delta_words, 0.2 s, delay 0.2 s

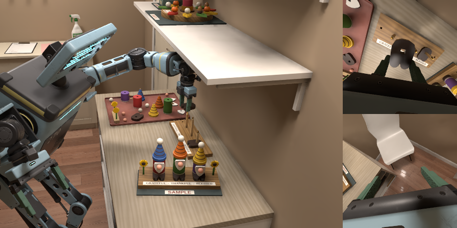R -312 653 689, 50 82 -28, -48 0 -88, 110. L 103 745 1464, -1 100 1, 50 1 -87, 51. Base. Camera 920, 2 48 88, 100 -5 0

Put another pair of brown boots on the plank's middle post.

R right 0 tipaway 0 L right 12 down 10 near 39 cw 15 close 9 B500500500
